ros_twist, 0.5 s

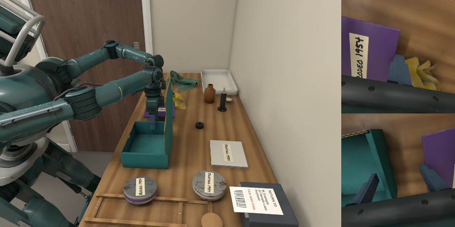R 492 127 52, 0 -7 -100, -4 100 -7, 83. L 480 311 50, 0 1 -100, -6 100 1, 0. Base. Camera 635 -630 539, -8 86 -50, 100 8 -2

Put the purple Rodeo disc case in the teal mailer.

right_twist: {linear: {x: -0.035, y: -0.115, z: 0.077}, angular: {x: -0.01, y: 0.00, z: -0.11}}
right_gripper: {position: 0.073}
left_twist: {linear: {x: -0.016, y: -0.129, z: 0.077}, angular: {x: 0.00, y: 0.00, z: -0.10}}
left_gripper: {position: 0.000}
cmd_vel: {linear: {x: 0.000, y: 0.000}, angular: {z: 0.000}}
